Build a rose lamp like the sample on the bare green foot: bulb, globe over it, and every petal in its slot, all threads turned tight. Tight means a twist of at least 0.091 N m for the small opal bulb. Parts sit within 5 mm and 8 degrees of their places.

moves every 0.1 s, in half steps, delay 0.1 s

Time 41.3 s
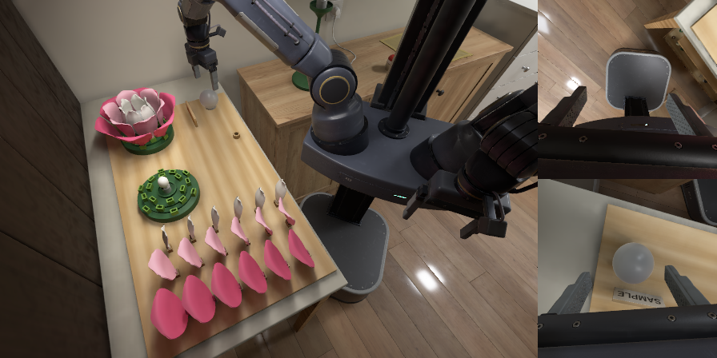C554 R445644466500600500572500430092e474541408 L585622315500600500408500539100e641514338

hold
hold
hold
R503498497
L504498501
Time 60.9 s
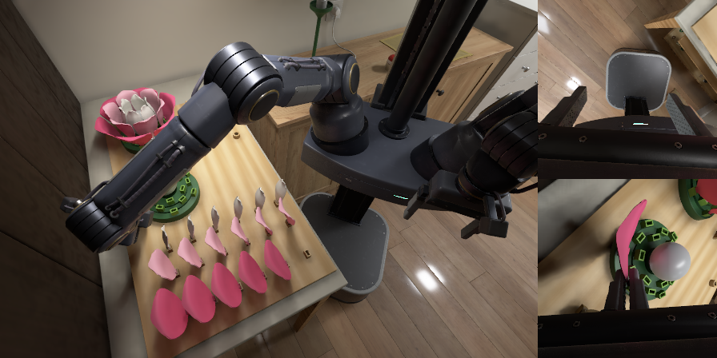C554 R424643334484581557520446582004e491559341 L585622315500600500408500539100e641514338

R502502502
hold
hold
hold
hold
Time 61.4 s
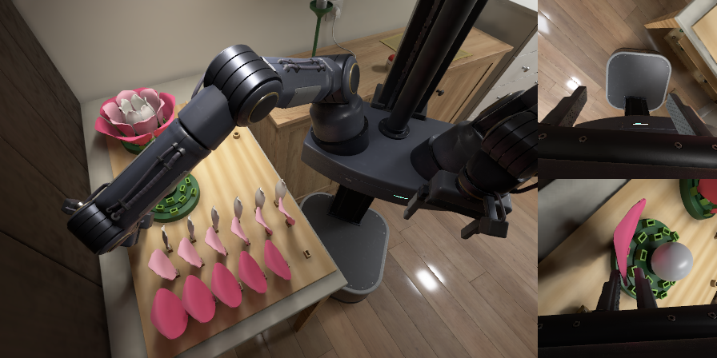C554 R424645334484581557520446582022e490559340 L585622315500600500408500539100e641514338

hold
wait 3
R502494500
R504482491
R508468480500502500500
R520452463498504498500
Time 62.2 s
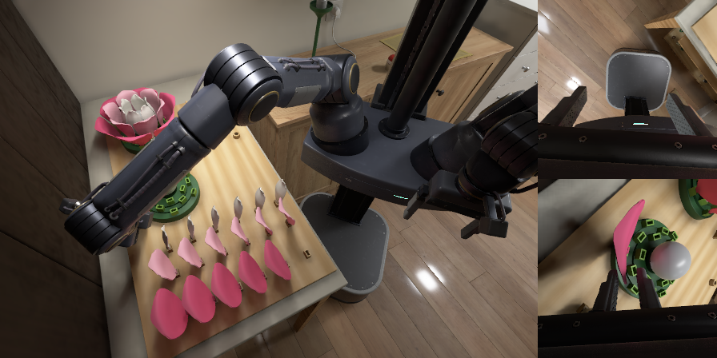C554 R424643334484581557520446582022e491559340 L585622315500600500408500539100e641514338

R534446449496512499500
R556460440489536496500
R574484437482560492500
R577496440481570488500
R575498440484576485500
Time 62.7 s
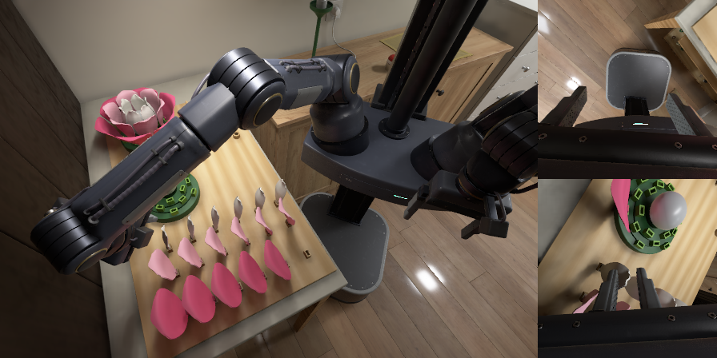C554 R438633318505586550543453577022e492560339 L585622315500600500408500539100e641514338

R575498440490576484500
R575500440494576481500
R575500442499576478500
R576504444505574474500
R570520454507562476500
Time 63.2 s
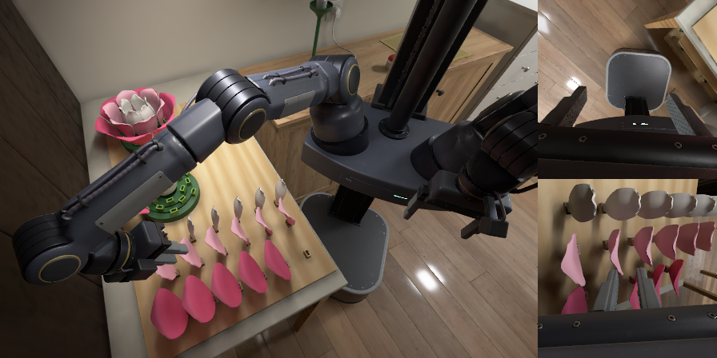C554 R457633302547584527576446537022e486568340 L585622315500600500408500539100e641514338

R564536463506550480500
R549540481504528489500
R530532497
R515518505
hold
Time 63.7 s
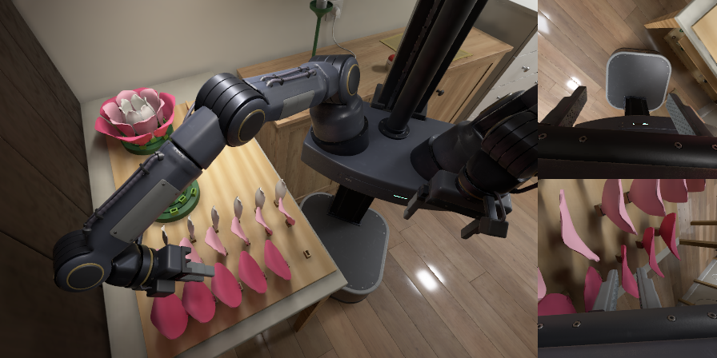C554 R470642296562577514576436512022e485570340 L585622315500600500408500539100e641514338

hold
hold
R508510507
R514524509500500498500
R523532511
R527532510
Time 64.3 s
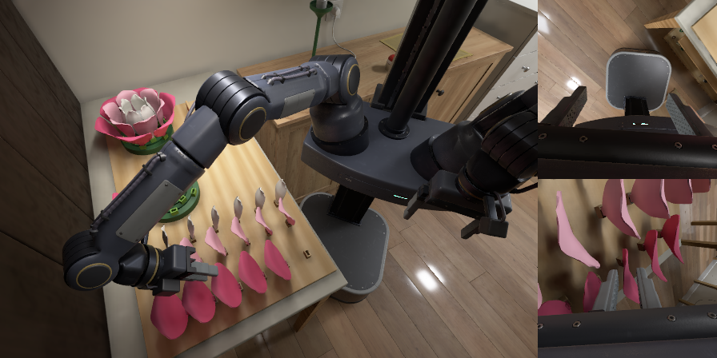C554 R470644297562577514576436513022e486569339 L585622315500600500408500539100e641514338

R524524507
R517518504500500502497
hold
hold
R500498502
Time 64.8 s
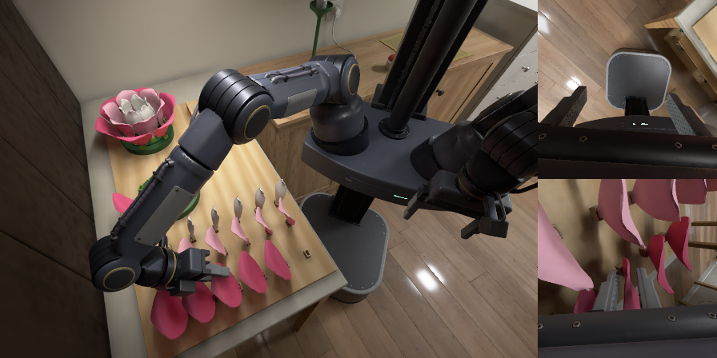C554 R476651298562577515576436512022e487567339 L585622315500600500408500539100e641514338

R502498502498500500497
R502498502
R502498502500500500497
hold
R500498502500500500497
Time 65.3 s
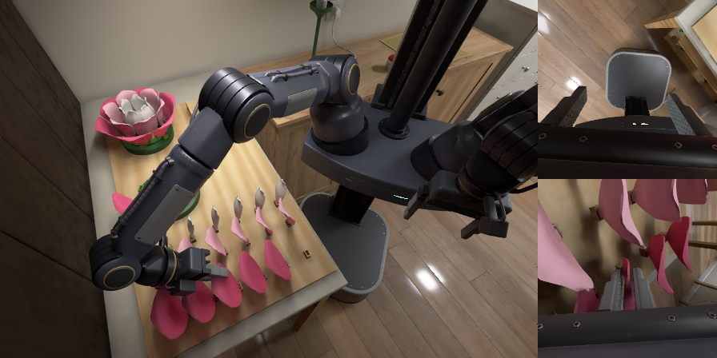C554 R476651298562577514576436513013e487567339 L585622315500600500408500539100e641514338

hold
R502498502500500500497
hold
hold
hold
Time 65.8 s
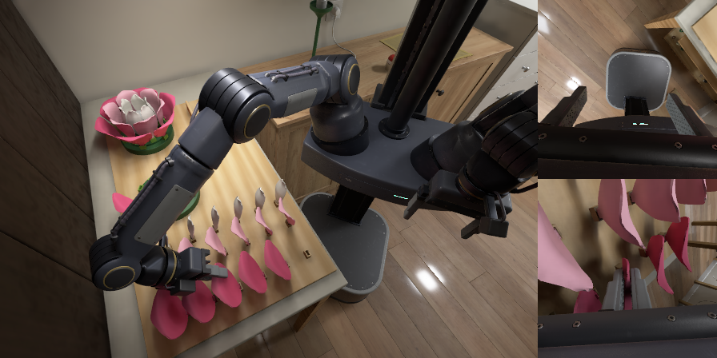C554 R476651298562577514576436513008e487567339 L585622315500600500408500539100e641514338

R500498502
R500488502
R500474500
R500460500
R496450501498498500500e511480502
